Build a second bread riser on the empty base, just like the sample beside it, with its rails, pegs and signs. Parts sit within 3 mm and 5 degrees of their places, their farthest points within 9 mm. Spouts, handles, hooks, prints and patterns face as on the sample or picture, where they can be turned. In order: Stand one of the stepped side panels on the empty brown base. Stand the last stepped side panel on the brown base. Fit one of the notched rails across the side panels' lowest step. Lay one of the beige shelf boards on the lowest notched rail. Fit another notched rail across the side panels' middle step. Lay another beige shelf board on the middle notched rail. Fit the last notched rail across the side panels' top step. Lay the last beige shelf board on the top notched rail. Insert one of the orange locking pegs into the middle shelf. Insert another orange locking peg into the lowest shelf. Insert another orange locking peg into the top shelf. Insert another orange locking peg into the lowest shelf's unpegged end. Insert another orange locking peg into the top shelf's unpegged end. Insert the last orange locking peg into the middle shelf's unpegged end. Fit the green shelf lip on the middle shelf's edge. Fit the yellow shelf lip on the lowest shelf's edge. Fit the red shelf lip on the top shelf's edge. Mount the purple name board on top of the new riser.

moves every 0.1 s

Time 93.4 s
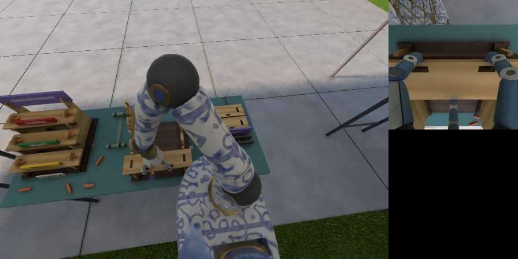C560 R453684306499600500408499540128t500429647i563537647m439537646e490552304 E493560

R500512500
R500513499
R500514500
R500515500
R500514500
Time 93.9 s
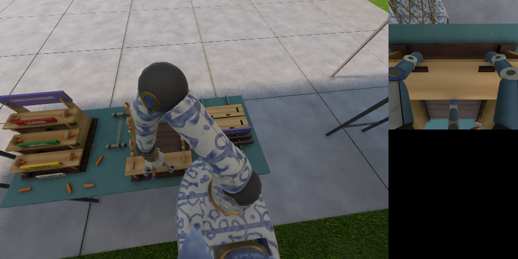C560 R453692306499600500408500540128t500429647i563537647m439536646e485556305 E493560

R500511499
R500506500
hold
R500502500
hold
Rt500499500i500499500m511493502
Ri500499500m504498501
R500501500i500501500m499500500
R500496500i500502500m499501500
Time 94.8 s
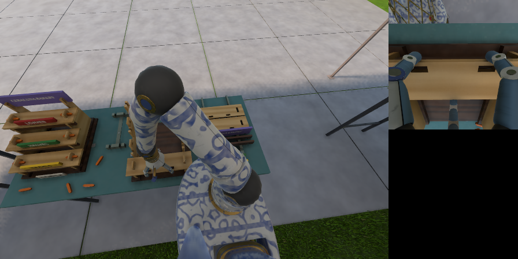C560 R453693306499600500408499540129t500427647i564536647m438536646e482558305 E493560

R500491500t500499500i501503500m498501500
R500489500t500498500i502502500m498501500
R500490500t500494500i505503500m494503500
R500495500t500492500i505503500m493504500
R501499500
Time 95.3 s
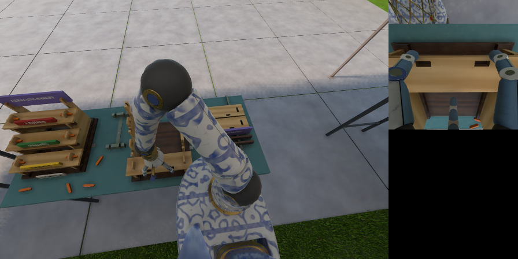C560 R453688306499600500408499540142t500421647i570541646m431541646e487554304 E493560

Rm498501501
hold
R499501499t500504500i497498500m504497501
R499497499500502500500t500509500i492495500m509494500
R500492500500504500500t500511500i490494500m510494500
